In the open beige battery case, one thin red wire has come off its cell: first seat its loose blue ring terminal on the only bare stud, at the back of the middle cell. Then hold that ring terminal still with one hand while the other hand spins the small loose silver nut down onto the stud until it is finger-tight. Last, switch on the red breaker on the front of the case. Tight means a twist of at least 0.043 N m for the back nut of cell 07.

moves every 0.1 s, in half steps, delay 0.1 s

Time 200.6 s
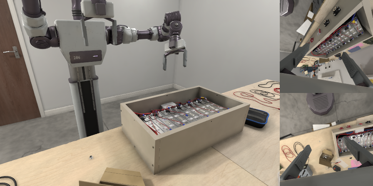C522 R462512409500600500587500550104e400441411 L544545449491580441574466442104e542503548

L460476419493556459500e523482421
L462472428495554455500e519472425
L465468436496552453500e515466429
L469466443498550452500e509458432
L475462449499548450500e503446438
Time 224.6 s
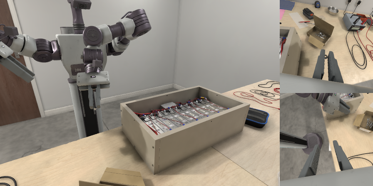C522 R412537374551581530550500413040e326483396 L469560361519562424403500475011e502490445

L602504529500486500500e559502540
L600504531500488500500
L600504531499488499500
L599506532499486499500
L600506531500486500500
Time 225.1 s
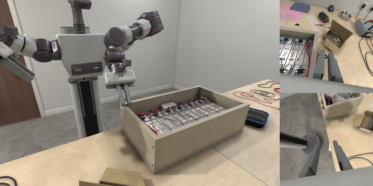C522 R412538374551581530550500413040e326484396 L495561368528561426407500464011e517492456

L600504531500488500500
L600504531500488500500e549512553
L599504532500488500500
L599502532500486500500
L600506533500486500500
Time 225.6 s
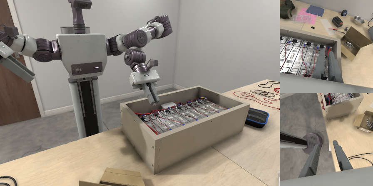C522 R412538374551581530550500413040e326484396 L521563375536562430411500454011e530495470

L602504532500488500500
L600504531499488499500e531516548
L597506528499488499500e525516543
L592512522500488500500e520520531
L581522511500492500500e515526519
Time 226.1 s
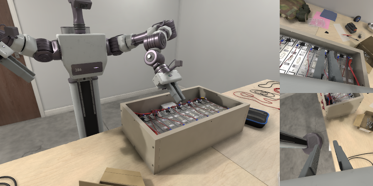C522 R412538374551581530550500413040e326484396 L546565381544562435417500445011e538500482

L565532498
L551540489499498499500
L543542483
L533540485
L524538487
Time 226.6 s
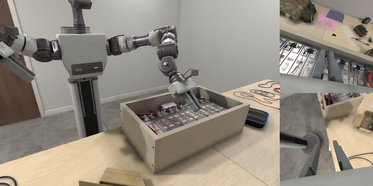C522 R412538374551581529550500413040e326484396 L560575378546561436418500443011e540508482

L514532492
L507528496
L500516500
hold
hold
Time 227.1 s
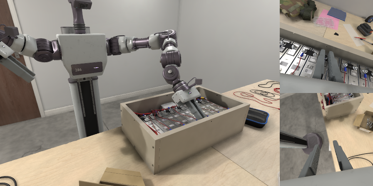C522 R412538374551581529550500413040e326484396 L562581376546561435418500443011e540511480

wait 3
L500500500
hold
L500500500
hold
hold
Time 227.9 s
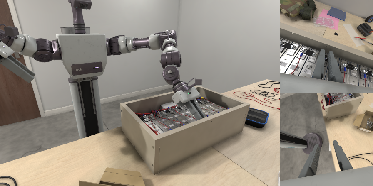C522 R412538374551581530550500413040e326484396 L562582375545561435418500443011e540512480

hold
L499500501
L497502503
hold
L500500503
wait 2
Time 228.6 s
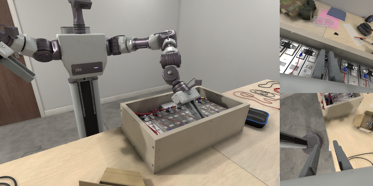C522 R412538374551581530550500413040e326484396 L562582376546561435418500443011e540512479

L500500503
L500502503
L500504503
L499504501
hold
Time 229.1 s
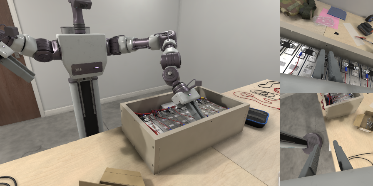C522 R412537374551581529550500413040e326484396 L562583376546561435418500443011e540513479

hold
hold
L499502501501500501510
L499502501501500501509
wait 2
R510502510 L497486508
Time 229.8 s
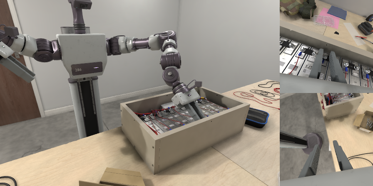C522 R412538374551581530550500413040e326484396 L562584375545562436418500443020e539513479

R528508517 L493468515
R548514526 L491458528499494501520
R563520533 L490458544501484504500
R573524537 L494462557504474507500e493464496
R575524539 L492462564507466510500e486458486
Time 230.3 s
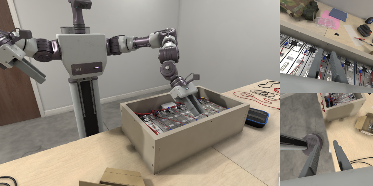C522 R423541379551581530550500413040e332485392 L560576382549563439422499437033e540506483

R573524537500502497500 L492464569508462509500e482460479
R573524537 L491462573508460509500e480462477
R573524537 L492464575508460509500e478458477
R576524537 L492466575508460509500e471444476
R576524537501502499500 L495474575508460509500e465436478
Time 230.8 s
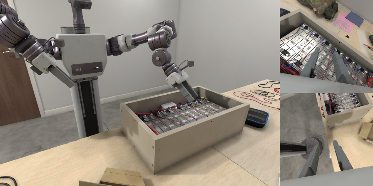C522 R442548388552580529549500413040e345486386 L559567400560570461447498415040e535494480

R573524537 L497480574507460510500e466440483
R573524537 L499486571506460511500e469446488
R573524537 L499494565501460513500e472454491
R575526536500502497500 L501500561500460514500e475460494
R575526536 L501502558500462514500e486476500
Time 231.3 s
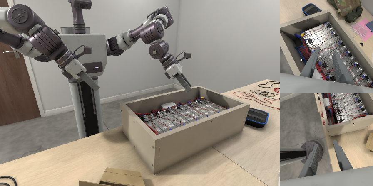C522 R462555397552580530549501413040e363488382 L559564417562577485479498402040e528481479

R573524537 L504504558500462514500e494486503
R573522537 L502508559500462517500e496490504
R573524537 L504510558498462516500e500494508
R573524537500502497500 L501510558500464514500e504500510
R568524535 L501510558500464514500e503496509
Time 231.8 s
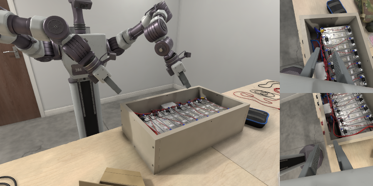C522 R481562406553580529548501412040e383491382 L560566432553585504513496401040e528478482

R556526529 L501508558500462514500e503496511
R541528522 L501508552500462514500
R524532513 L500514548500464514500
R513532507 L501522538500472511500
R504536504 L503532528
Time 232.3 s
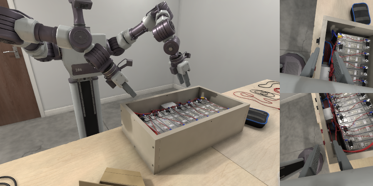C522 R494569411554579529547500412040e394496383 L561569445537591518544500410040e531479486

R501536504 L507538518
R501538504 L507542513
R503536503 L507542507
R503534503 L506540506
R500524503 L504530504
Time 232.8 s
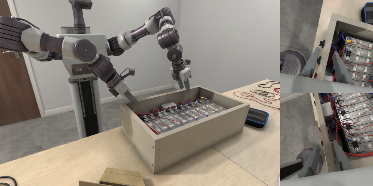C522 R495579412554579529547500412040e397503382 L564580449536591520547501412040e535486486

R497512503 L500514503
hold
hold
R496498501500500500460 L497496500499500499460
R497498500
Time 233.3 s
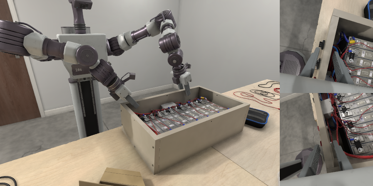C522 R495582412554579529547500412040e398504382 L564583449536591519547500412040e535487486

L499498501
hold
hold
L497496500500500500500
R497498503
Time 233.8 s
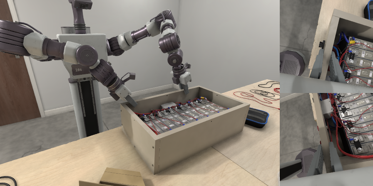C522 R495582412554579529547500412018e398504382 L565583449536591519547500412018e535487486

hold
hold
hold
R487496507 L487494504
R476494510 L477494505
R466494514 L466492511
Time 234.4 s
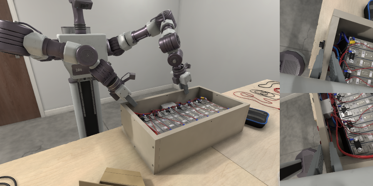C522 R495582412554579529547500412018e397504382 L565583449536591519547500412018e535487487

R453492518 L455490514e494490497
R439492524 L439490521
R421492530 L422490526
R411494537e463494491 L415490530
R413494537e469494494 L421490525
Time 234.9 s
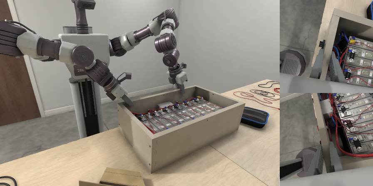C522 R488582414554579530548499412018e389502379 L556583452537591520549500413018e534484488

R423494533 L429490519
R432494531 L439490515
R440494525 L443490514
R443494522 L446490514
R452494519 L456490510
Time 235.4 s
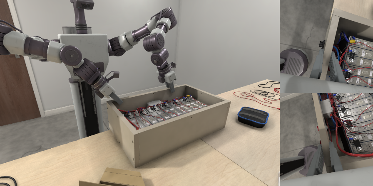C522 R477582418555579529548499412018e380502378 L546583457537591520548500413018e534482488

hold
hold
hold
R491494506 L494490503
R507494499501502501522 L510490501499504501522
R510494496 L513490502
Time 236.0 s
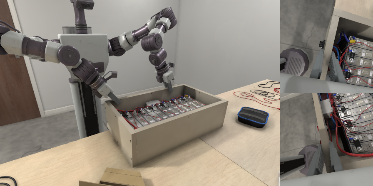C522 R476582419554579530548500412018e381502378 L544583457536591520548500412018e534483488

hold
hold
L507504501501500501500
hold
R497496500499500499500
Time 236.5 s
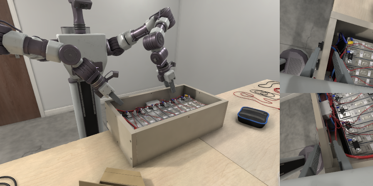C522 R478581418554579530548501412040e383502379 L547582457536591520547500412040e535484490

R493496501
R493498501
L497498500
hold
hold
